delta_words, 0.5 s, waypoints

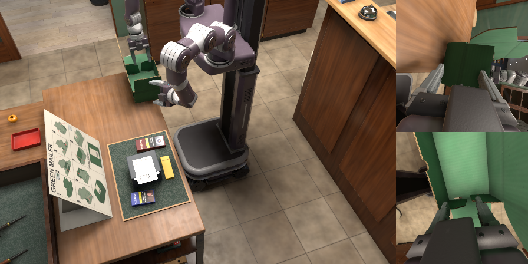R -280 1185 1417, 9 98 -19, -95 3 -30, 63. L -195 1167 1174, -70 41 58, -15 -88 45, 84. Base. Camera 1270, 0 78 63, 100 0 0

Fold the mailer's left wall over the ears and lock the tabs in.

R left 1 down 4 near 2 tipaway 0 open 1 L left 20 down 17 away 52 tipnear 9 tipright 2 open 4 B500500500
